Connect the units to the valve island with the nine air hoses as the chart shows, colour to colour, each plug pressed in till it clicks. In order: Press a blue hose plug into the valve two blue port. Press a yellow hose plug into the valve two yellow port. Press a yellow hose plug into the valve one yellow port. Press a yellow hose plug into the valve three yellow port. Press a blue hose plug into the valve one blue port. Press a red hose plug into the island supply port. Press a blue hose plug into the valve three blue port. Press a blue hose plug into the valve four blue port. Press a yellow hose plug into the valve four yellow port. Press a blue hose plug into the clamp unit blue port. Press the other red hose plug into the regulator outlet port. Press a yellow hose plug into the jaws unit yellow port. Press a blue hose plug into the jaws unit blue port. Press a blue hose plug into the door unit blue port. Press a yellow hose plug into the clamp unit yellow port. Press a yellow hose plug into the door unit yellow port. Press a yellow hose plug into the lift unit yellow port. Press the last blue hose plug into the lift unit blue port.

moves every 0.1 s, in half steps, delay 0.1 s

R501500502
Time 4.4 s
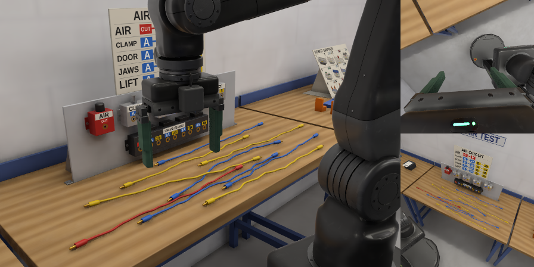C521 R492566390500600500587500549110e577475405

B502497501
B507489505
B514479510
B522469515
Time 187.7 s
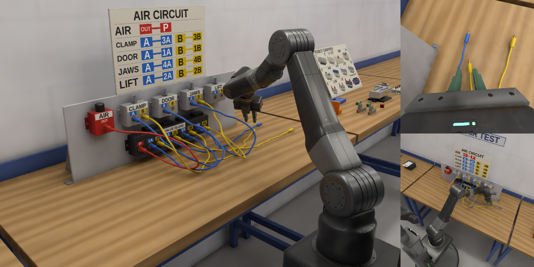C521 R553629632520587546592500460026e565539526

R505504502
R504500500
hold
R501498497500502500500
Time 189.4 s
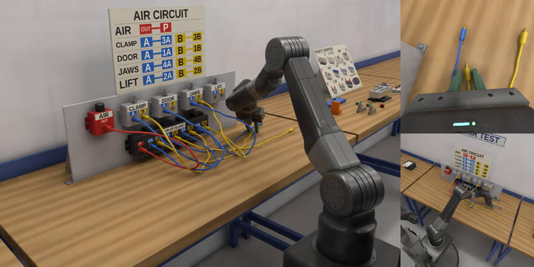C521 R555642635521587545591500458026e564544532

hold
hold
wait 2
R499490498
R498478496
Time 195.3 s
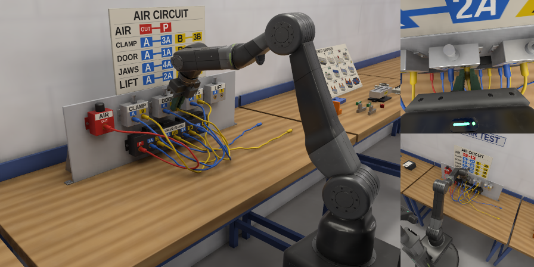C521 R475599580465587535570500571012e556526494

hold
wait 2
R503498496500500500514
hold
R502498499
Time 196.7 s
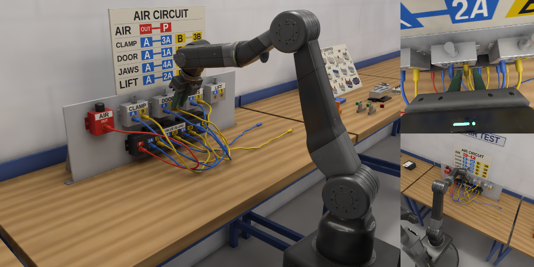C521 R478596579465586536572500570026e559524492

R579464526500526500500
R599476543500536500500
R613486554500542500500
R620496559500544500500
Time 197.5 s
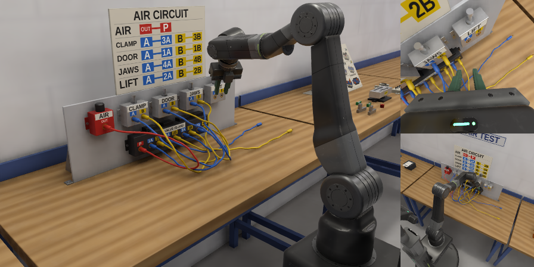C521 R524589600491587549598500518026e573520493

R622502558500548500500
R619512558500546500500
R616524555501544497500
R609538551501542497500
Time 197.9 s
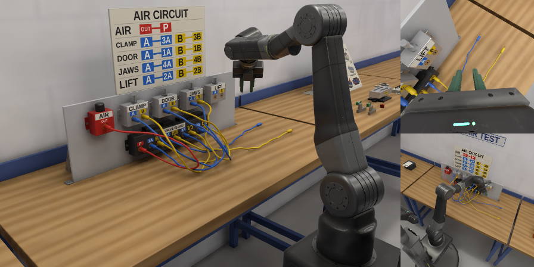C521 R547591611505587550599501488026e575521497

R607552550500540500500
R604562549500540500500
R601568547502538499500
R591576540502534499500
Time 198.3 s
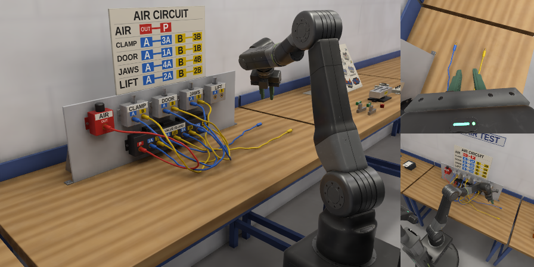C521 R569603622520587545591500459026e577525508

R581584534502532499500
R568588529502528499500
R559586525500522500500
R547572519500516500500
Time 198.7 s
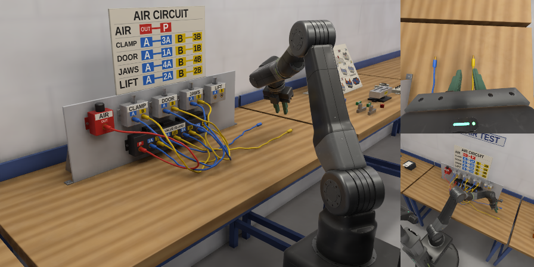C521 R585621630530587540580500440026e578532522

R536554514502514499500
R523532506502510499500
R515516504
R505504502500502500500
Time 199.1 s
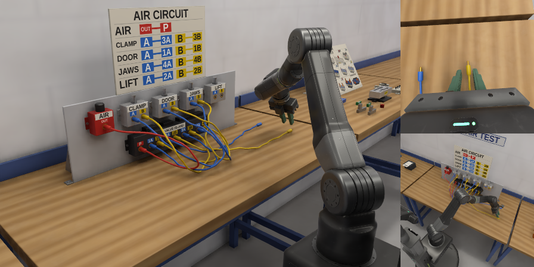C521 R593631633533587537574500433026e579538530

hold
R499498498
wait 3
R498498496
R496498497
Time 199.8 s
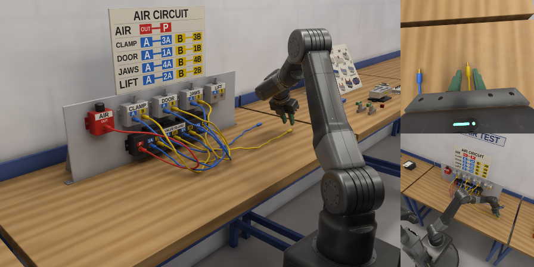C521 R593632634533587537574500433026e579538531

hold
R498498496
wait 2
R501502497
R502508499
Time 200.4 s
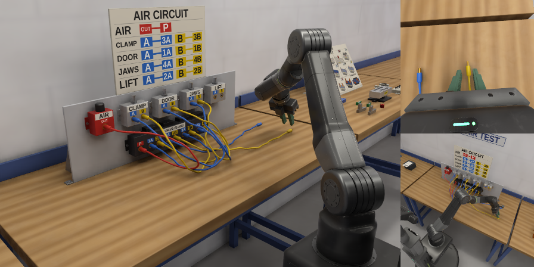C521 R593632634533587537574500433026e579538531

R503518501
R505528502
R505532502
R505528502500502500500
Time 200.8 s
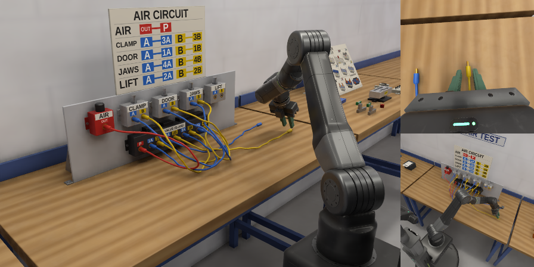C521 R593636634533587537574500433026e579540533

R504520500
R503512501500500500474
R502504499
hold
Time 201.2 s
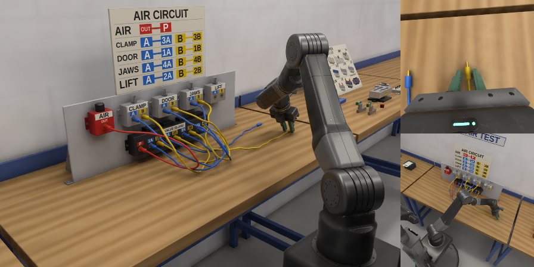C521 R594641635534587537574500432026e579542536

hold
hold
hold
hold
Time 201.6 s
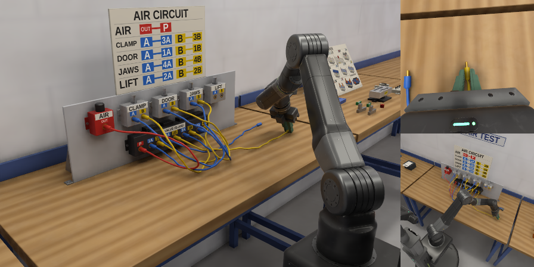C521 R594641635534587537574500432012e579542536

R498490496
R496480497
R488464495502492499500
R478450491500482500500
R463428487500474500500
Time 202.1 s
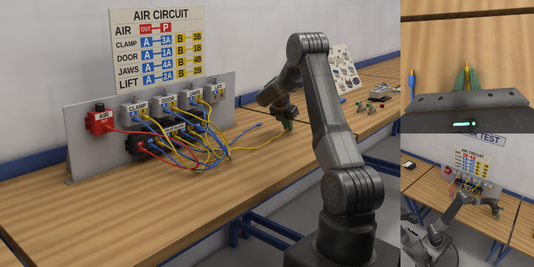C521 R593638635533587538575500434012e579541534

R452412488500466500500
R446402484500460500500
R445400482500458500500
R439410481500456500500
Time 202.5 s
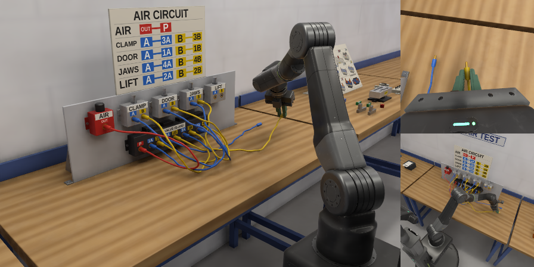C521 R584621632523587544589500454012e579533523

R435426481500454500500
R432448480500452500500
R429464477500450500500
R426474476498448501500
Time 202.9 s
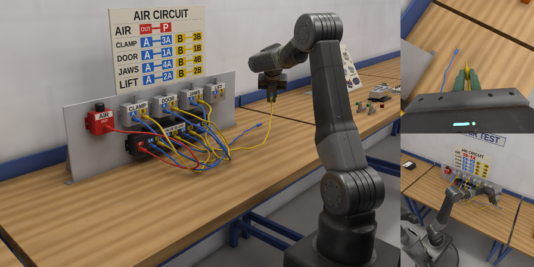C521 R570605629507586550599500486012e579527513

R426478476498446501500
R428480475501446502500
R427480473501446502500
R426480472500446500500
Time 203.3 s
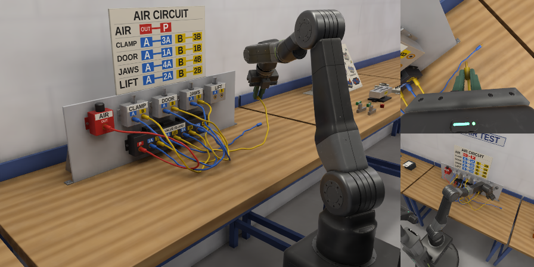C521 R554600624488587549597500525012e579525508

R427482473500446500500
R430486481500452500500
R435494489498460501500
R445504502498472501500
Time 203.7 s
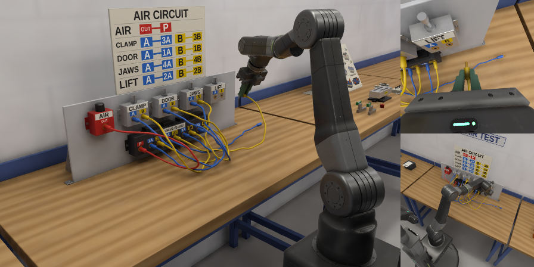C521 R539597619470586541580499560012e577525507

R455510513500482500500
R466510517
R477508516
R488502512501500502500
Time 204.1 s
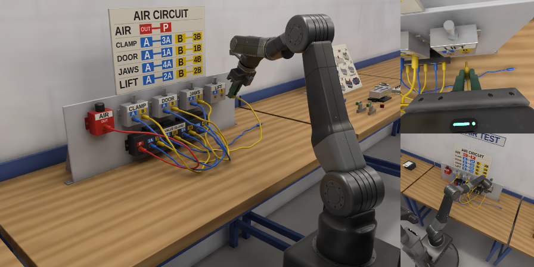C521 R529599621465587535570500571012e573528513

R495500507
hold
R499498498
hold
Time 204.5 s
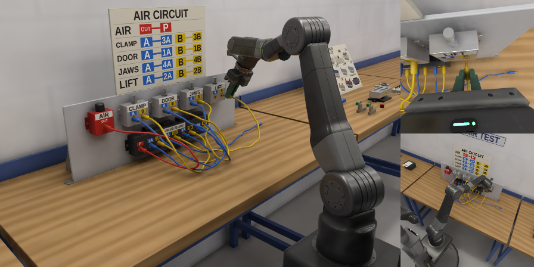C521 R527599624464586535570500571012e572530515

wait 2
R500498500
R495498503499500498500
R494498505
R492498506
